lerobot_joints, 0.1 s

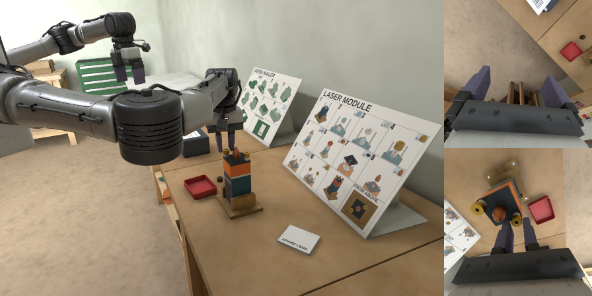R joints 63 80 -64 106 86 -91 -23, 435 -492 179, 0 0 -100, -74 68 0, 21. L joints 103 6 -85 94 103 -95 89, 441 -80 330, 0 0 -100, 0 -100 0, 94. Torso joints 362. Base. Camera -128 -963 495, 69 60 -40, 63 -77 -6
{"right_j1.pos": 62.7, "right_j2.pos": 80.4, "right_j3.pos": -63.7, "right_j4.pos": 106.0, "right_j5.pos": 85.7, "right_j6.pos": -90.7, "right_j7.pos": -23.0, "right_grip.pos": 22, "left_j1.pos": 102.8, "left_j2.pos": 6.0, "left_j3.pos": -85.0, "left_j4.pos": 93.9, "left_j5.pos": 103.2, "left_j6.pos": -95.4, "left_j7.pos": 89.1, "left_grip.pos": 100, "t1.pos": 361.9, "forward.pos": 0.0, "left.pos": 0.0, "turn_left.pos": 0.0}

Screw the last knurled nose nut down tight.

{"right_j1.pos": 64.2, "right_j2.pos": 81.3, "right_j3.pos": -65.7, "right_j4.pos": 107.6, "right_j5.pos": 86.1, "right_j6.pos": -90.0, "right_j7.pos": -49.4, "right_grip.pos": 33, "left_j1.pos": 102.8, "left_j2.pos": 6.0, "left_j3.pos": -85.0, "left_j4.pos": 93.9, "left_j5.pos": 103.2, "left_j6.pos": -95.4, "left_j7.pos": 89.1, "left_grip.pos": 100, "t1.pos": 361.8, "forward.pos": 0.0, "left.pos": 0.0, "turn_left.pos": 0.0}
